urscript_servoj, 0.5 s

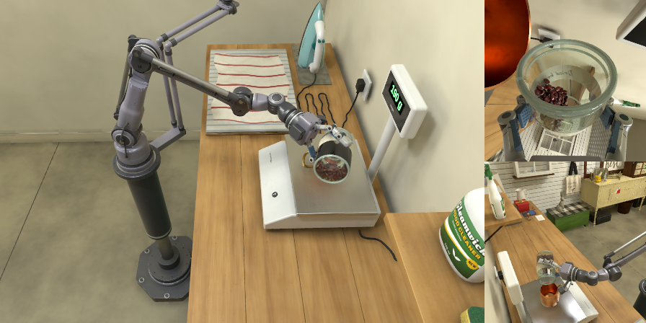R joints -36 23 115 -81 44 -23, 620 258 258, 99 -12 -11, 14 26 95, 86. Camera 872 -368 952, -45 48 -75, 73 69 0
servoj([-0.6369, 0.3939, 2.0135, -1.4052, 0.7613, -0.4011])
rq_move(49)

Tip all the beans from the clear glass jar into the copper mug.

servoj([-0.6617, 0.4165, 2.0498, -1.5350, 0.7888, -0.4386])
rq_move(87)
